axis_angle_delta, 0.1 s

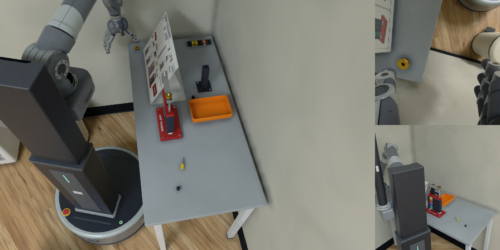R 687 2 814, 0 0 -100, -54 84 0, 152, tips 0 -93 176, 30 91 178, 0 91 178, -30 91 178. Base. Camera -561 -576 1981, 54 7 -84, 17 -99 3

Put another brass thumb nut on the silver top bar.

position: 0.2 -0.4 0.0; rotation: -0.01 0.03 -1.00 0.5; thumb: 0.0 0.4 0.0; index: 0.0 -0.5 0.0; middle: 0.0 -0.4 0.0; ring: 0.0 -0.5 0.0
base: 0.0 0.0 0.0
